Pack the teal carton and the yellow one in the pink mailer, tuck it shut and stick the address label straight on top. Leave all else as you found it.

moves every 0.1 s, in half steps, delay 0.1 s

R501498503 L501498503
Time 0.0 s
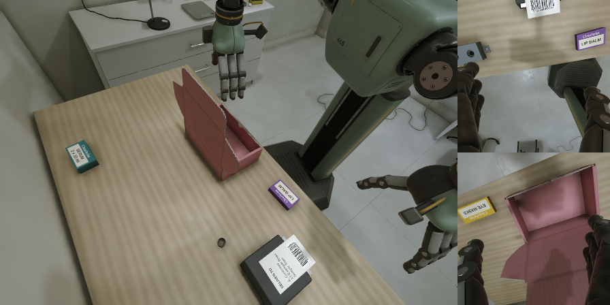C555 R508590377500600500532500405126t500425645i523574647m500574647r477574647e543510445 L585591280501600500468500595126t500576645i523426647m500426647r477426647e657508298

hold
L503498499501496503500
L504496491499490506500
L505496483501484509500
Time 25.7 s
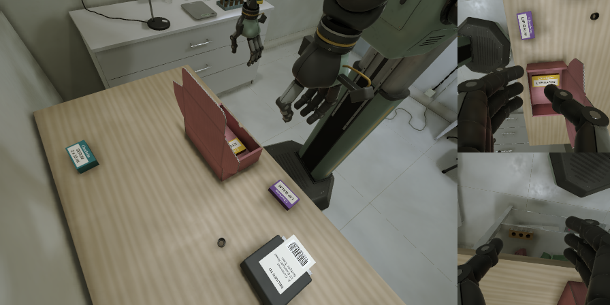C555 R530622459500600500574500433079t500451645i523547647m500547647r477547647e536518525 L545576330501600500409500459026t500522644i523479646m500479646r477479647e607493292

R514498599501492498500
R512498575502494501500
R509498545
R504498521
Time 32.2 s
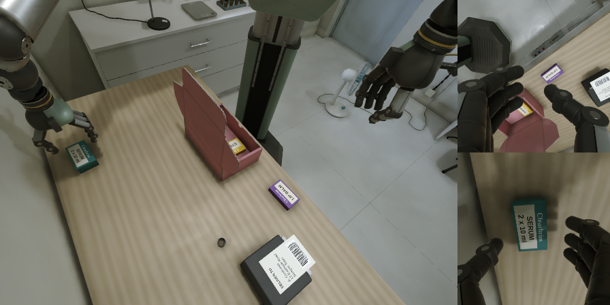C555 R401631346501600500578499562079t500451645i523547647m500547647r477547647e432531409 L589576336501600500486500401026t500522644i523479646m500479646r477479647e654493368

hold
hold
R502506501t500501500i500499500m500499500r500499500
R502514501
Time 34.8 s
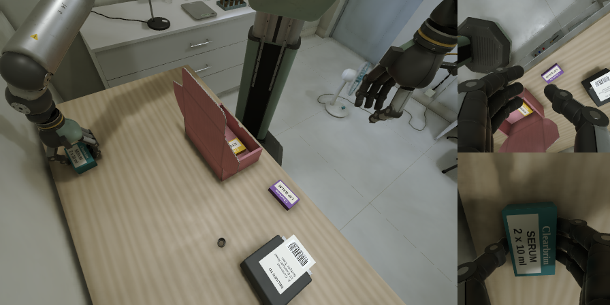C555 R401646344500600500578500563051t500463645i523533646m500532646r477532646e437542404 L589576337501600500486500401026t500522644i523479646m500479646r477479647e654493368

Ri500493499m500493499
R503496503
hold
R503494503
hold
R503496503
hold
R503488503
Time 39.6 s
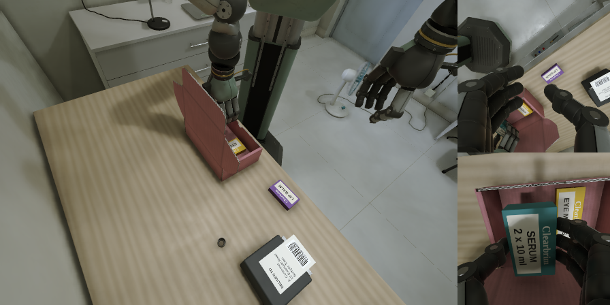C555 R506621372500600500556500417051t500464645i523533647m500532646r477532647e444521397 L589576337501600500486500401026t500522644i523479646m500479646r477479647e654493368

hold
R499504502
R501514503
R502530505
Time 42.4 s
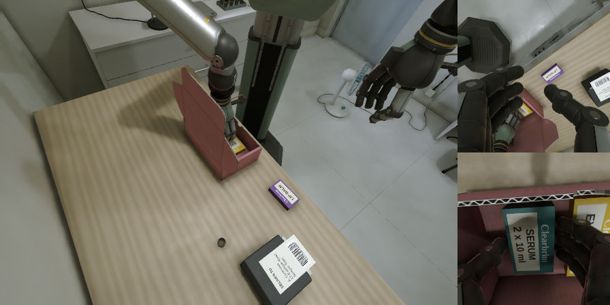C555 R506644372500600500556500417062t500457645i523537647m500537647r477537647e447535394 L589576337501600500486500401026t500522644i523479646m500479646r477479647e654493368

R509416508i500498500m500498500r500498500e497444503
R512410514500494500500t500505500i500495500m500494500r500494500
R510414517500484500500t500508500i500491500m500491500r500491500
R507426520500472500500t500511500i500489500m500489500r500489500e501442509
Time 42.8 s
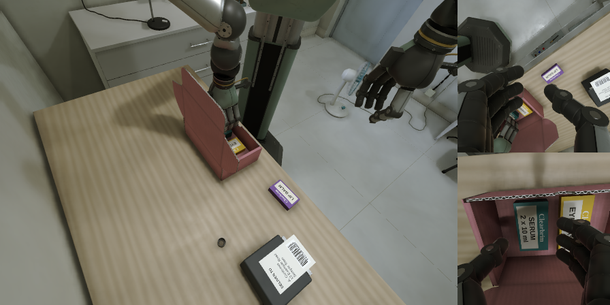C555 R508628374500600500558500418059t500459645i523535647m500535647r477535647e446525395 L589576337501600500486500401026t500522644i523479646m500479646r477479647e654493369

R503438523500464500500t500512500i500488500m500489500r500488500e507430509
R500444526502456501500t500512500i500495500m500495500r500495500e503438512
R500446526502452501500t500510500i500495500m500495500r500495500e497454516
R498450525500452500500t500503499m500497499r500497499e494464519
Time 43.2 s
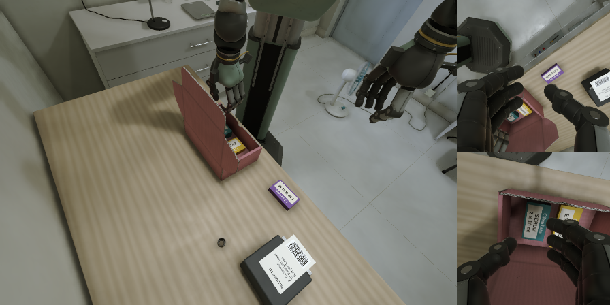C555 R509613379500600500577500436035t500471645i523524647m500524647r477523647e446511398 L589576337501600500486500401026t500522644i523479646m500479646r477479647e654493368

R499452523500456500500t500500501i500499500m500499500r500498500
R498462519502466501500t500502500i500499500m500499500
R499478513502480501500t500504499i500498499m500498499r500498499
R499490506500490500500t500501500i500499500m500499500r500499500
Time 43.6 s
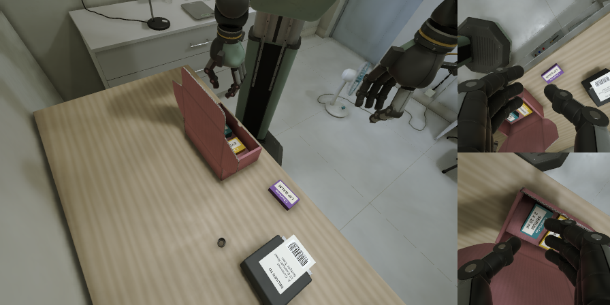C555 R509603383500600500593500464029t500475645i523522647m500522646r477521647e444504402 L589576337501600500486500401026t500522644i523479646m500479646r477479647e654493369

Rt500502500i500499500r500499500
Rt500505499i500497500m500498500r500497500
Rt500501500i500499500m500500501r500500501
R501498503i500501500m500501500r500501500
Rt500498501m500501500 B499505494
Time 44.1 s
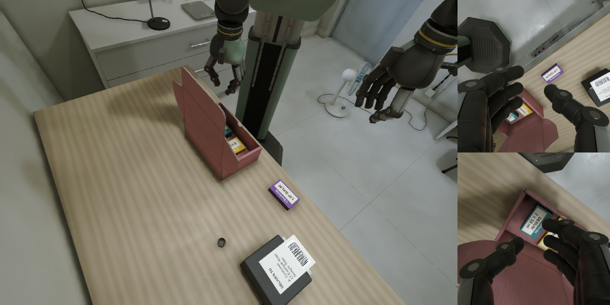C555 R509602384500600500595500468023t500479644i523519646m500520646r477519646e444503402 L589576337501600500486500401026t500522644i523479646m500479646r477479647e654493368

B497514482
B496524469
R506498502500500500500 B494533459
B493541449
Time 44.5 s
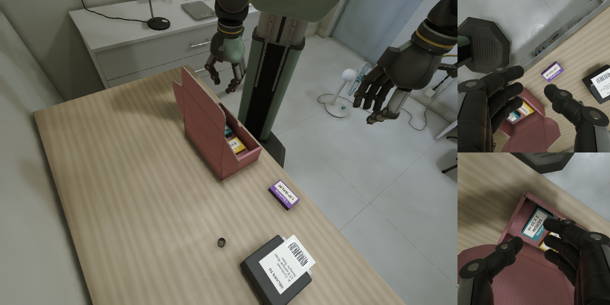C555 R510602386500600500593500463026t500478645i523521647m500521646r477521646e447503408 L587576335501600500480500402026t500522644i523479646m500479646r477479647e655493363

B492548439
B492554432
B492557427
B492558426
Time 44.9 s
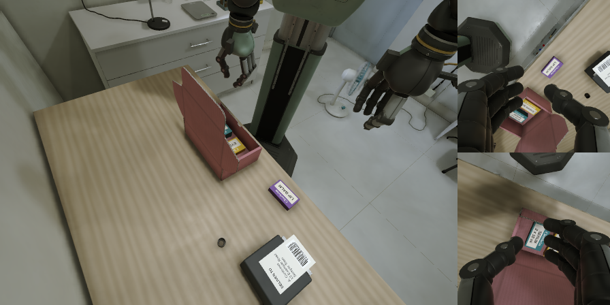C555 R517602395500600500585500447026t500478645i523521647m500521646r477521646e459503428 L584576330501600500463500407026t500522644i523479646m500479646r477479647e655493346

B492559425
B492558426
B492554430
B493550436
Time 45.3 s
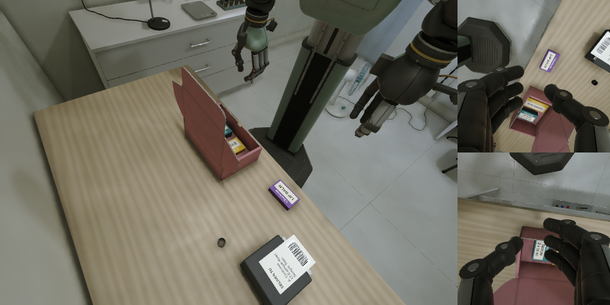C555 R528602402500600500571500429026t500478645i523521647m500521646r477521646e478503448 L579576325501600500443500418026t500522644i523479646m500479646r477479647e651493324

B493544443
B494536453
B495527465
B497518477
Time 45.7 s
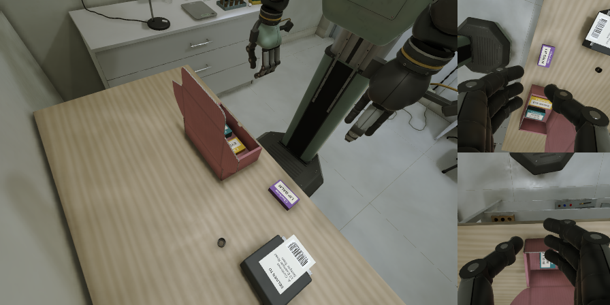C555 R537602407500600500558500418026t500478645i523521647m500521646r477521646e496503461 L574576321501600500430500429026t500522644i523479646m500479646r477479647e645493308

B498508489
hold
hold
hold
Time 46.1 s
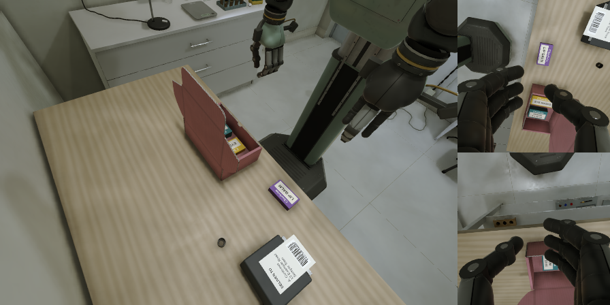C555 R539602408500600500554500416026t500478645i523521647m500521646r477521646e501503464 L572576321501600500427500432026t500522644i523479646m500479646r477479647e642493305

hold
hold
R494498499500494500500 L495502502
R479496498497486501500 L484506506502502501500e482494506
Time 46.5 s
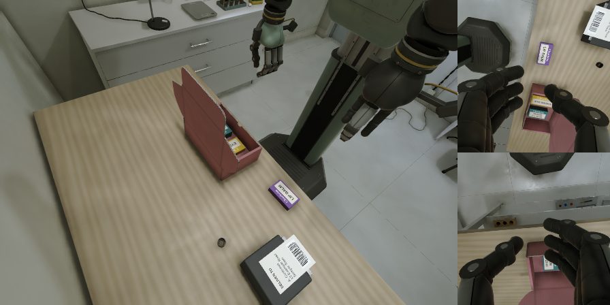C555 R539602408500600500554500416026t500478645i523521647m500521646r477521646e500503463 L572576321501600500427500432026t500522644i523479646m500479646r477479647e643493305

R464494493496478500500 L477508508501502503500e480494507
R452492490495470502500 L473508506501502503500
R446490490495464502500 L464514509503504503500
R445490487495464502500 L457518510505504504500
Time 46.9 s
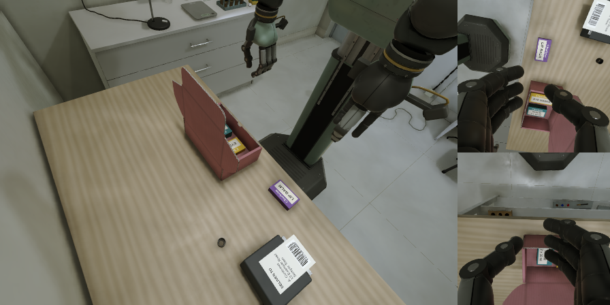C555 R532601406499600497567498426026t500478645i523521647m500521646r477521646e500503468 L567578322499600501426500433026t500522644i523479646m500479646r477479647e639492306

R445492487495464502500 L452520510505504504500
R445492487495462502500 L450520509502504505500
R445490487493462501500 L450520509502504505500
R445490487492464503500e501496518 L450520509505504504500
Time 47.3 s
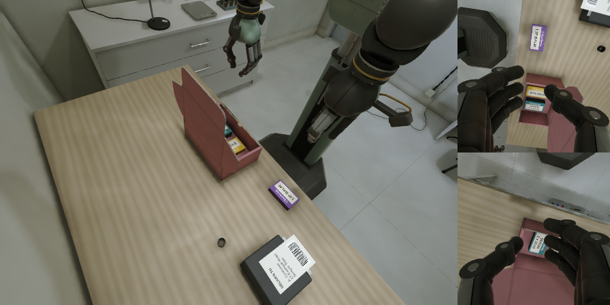C555 R519599403500600494585497448026t500478645i523521647m500521646r477521646e499504474 L556582324497600504423500436026t500523644i523479646m500479646r477479647e631495307

R446490488494464504500 L450520509504504506500
R446490488495462502500 L450522509504506506500
R445490487495462502500 L450522509504506506500
R443490487495464502500 L449520507504504506500
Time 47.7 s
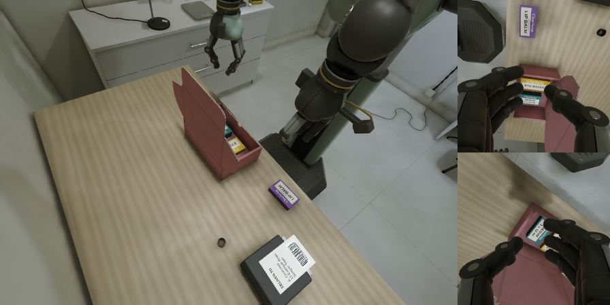C555 R507597400501599489596496474026t500478645i523521647m500521646r477521646e500503478 L545587326494600508421500439026t500523644i523479646m500479646r477479647e621498308

R445490487495464502500 L449518502504504506500
R447490486494464504500 L450514500505504504500
R446492484492462503500e502496486 L451512497503504503500
R447494482495462502500 L454512496502504505500
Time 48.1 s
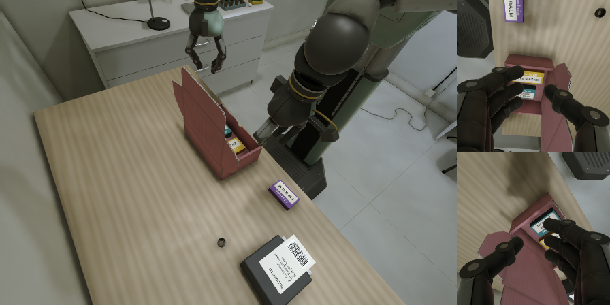C555 R494596397503599485600497502026t500478645i523521647m500521646r477521646e499504478 L533592327491599512419500441026t500523644i523479646m500479646r477479647e613502311

R449494476495462502500 L454510491504504506500
R453496472495464502500 L455508488504504506500
R458498467492464503500 L462506486503504503500
R462500466494466504500 L472502490503502503500
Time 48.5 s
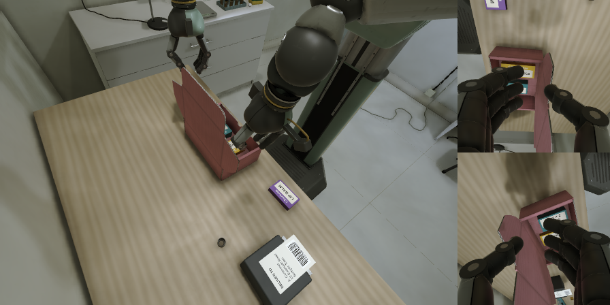C555 R482595391506598483595499530026t500478645i523521647m500521646r477521646e500503473 L522594325489598515417499444026t500523644i523479646m500479646r477479647e605505315

R472500475497474503500 L482500492501502503500
R484500482497484501500 L488500493501502503500
R492500492497492501500 L493498495
hold
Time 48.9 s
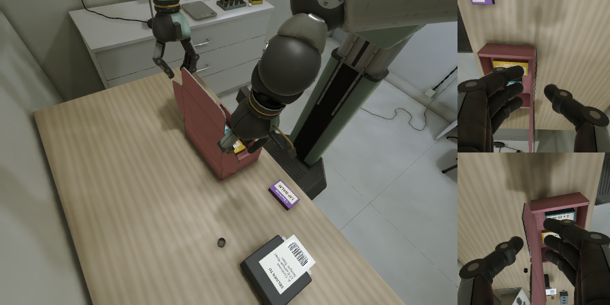C555 R475595385509598481588501548026t500478645i523521647m500521646r477521646e500503466 L516595323487598517416499445026t500523644i523479646m500479646r477479647e600507318

R504496502
hold
hold
hold
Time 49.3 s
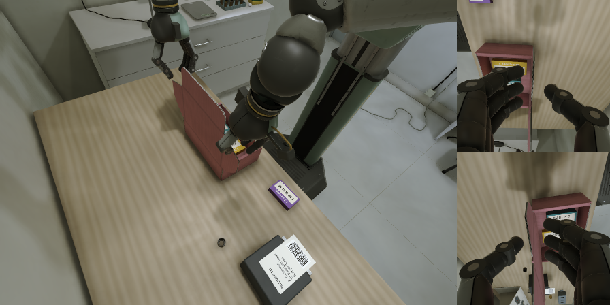C555 R475595385509598480587502549026t500478645i523521647m500521646r477521646e500503466 L516595322487598517416498445026t500523644i523479646m500479646r477479647e600507318

L504500500
hold
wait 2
R501502498500498500500t500503500i500497500m500497500r500497500 L506510501t500498500i500503500m500503500r500503500
R500508496501494498500t500507498i500497499m500497499r500497499 L506522501501498498500t500497500i500502500m500502500r500502500
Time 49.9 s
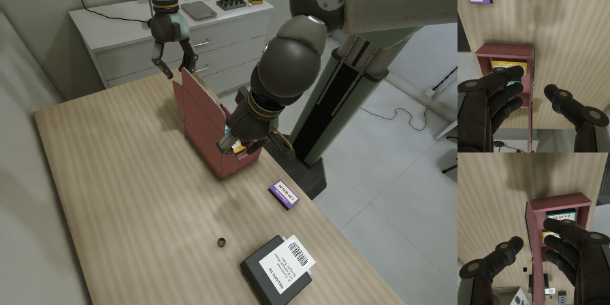C555 R475595385509598480587502549026t500478645i523521647m500521646r477521646e500503466 L516595322487598517416498445026t500523644i523479646m500479646r477479647e600507318

R499516491501490498500t500501500i500499500m500499500r500499500 L504528500t500487496i500507498m500507498r500507498
R497522488503488499500t500502500i500497500m500497500r500497500 L504526502t500499500i500502500m500502500r500502500
R498528490503490499500t500503501i500496501m500496501r500497501 L503526503t500498501i500504500m500504500r500504500
R503532493500494500500r500496500 L502526505t500500501i500500501m500500501r500501500
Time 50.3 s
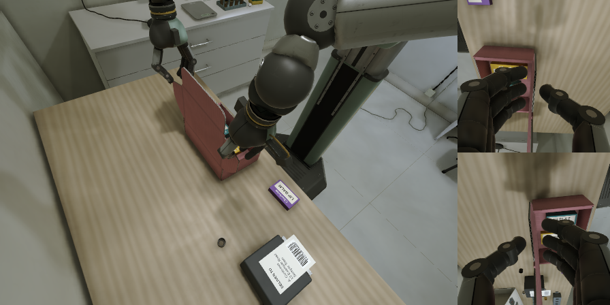C555 R474600383512598483583500556019t500481645i523518646m500518646r477518646e500506459 L517602322488598517417499445015t500516643i523483646m500483646r477484646e600511317

R506532496t500505500i500495500m500495500r500495500 L501524507t500488496i500506498m500506498r500506498
R506530496t500505500i500494500m500494500r500495500 L499522506t500499500i500502500m500502500r500502500
R505516498t500505500i500494500m500494500r500495500 L500514504t500498502i500504501m500504501r500503501
R504504500t500505500i500494500m500495500r500495500 Lt500500502
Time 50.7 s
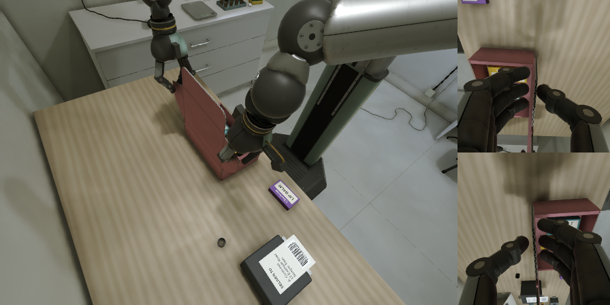C555 R474606382512598482582500557010t500485645i523513647m500513647r477513647e500509458 L516607323488598517417499445007t500512643i523487645m500487645r477487645e599513317

Rt500505500i500494500m500494500r500495500 Lt500498501i500504500m500504500r500504500
Rt500505500i500494500m500494500r500495500 Lt500496500i500506500m500506500r500505500
Rt500501500i500499500r500495500 Lt500496500r500505500
Rt500512494i500493496m500494496r500495497 Lt500500501i500505500m500505500r500504500
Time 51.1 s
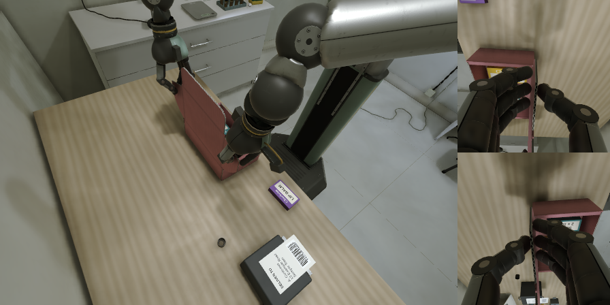C555 R474607382512598482582500557000t500489645i523507648m500507648r477508647e499510458 L516607323488598517417499445004t500512645i523490647m500490647r477490646e599514317

Rt500523486i500488493m500489493r500490494 Lt500497499i500502499m500502499r500501500
R502498501500502500500t500530480i500484491m500485491r500486492 L504498502500496500500t500485492i500508496m500507496r500506497e493498506
R504498502500508500500t500528482i500485492 L506498502500490500500t500474485i500512494m500512494r500512494
R507496503500516500500 L508498506500482500500t500471481i500515492m500515492r500515492
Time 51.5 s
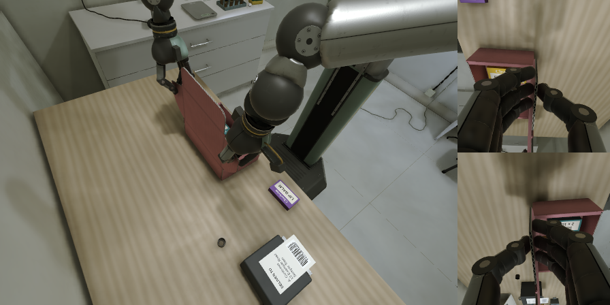C555 R474607381512598482582500557000t500491644i523506646m500506646r477507646e499510458 L516607323488598517417499444000t500510645i523494646m500493646r477493646e599513317

R513498505500526500500i500485493 L509498508500474500500t500473483
R515498506499534502500m500485493 L511498509502468501500m500515493
R516498504499536502500 L511498509502464501500
R514498504500536500500 L509498510500462500500i500514493
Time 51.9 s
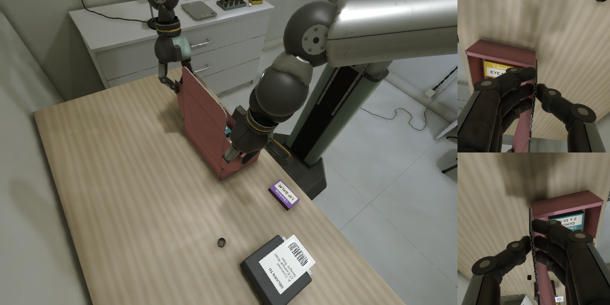C555 R476607382507598480593501537000t500492644i523505646m500506646r477507646e498511464 L518607325484598514432500427000t500508644i523495646m500494646r477493646e603515313

R514498502500536500500 L508498512500462500500
R516498503500538500500 L508498512500464500500
R517498501500538500500 L508498512500464500500
R515498500500536500500 L505498513500464500500
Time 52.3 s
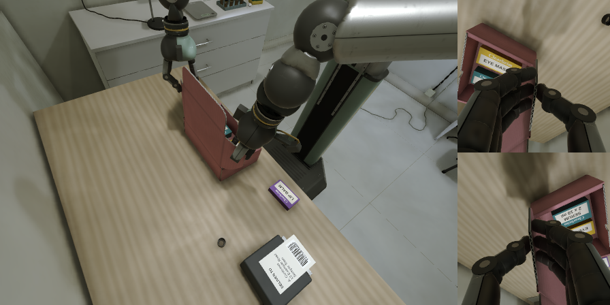C555 R478607383502598479599500513000t500492644i523505646m500506646r477507646e497512466 L519607327481598510452499413000t500508644i523495646m500494646r477493646e605516312

R516498498500536500500 L505498513500462500500
R516498498500536500500 L505498513502462501500
R517498496500536500500 L503498512502464501500e494502504
R515498495500536500500 L503498514500464500500
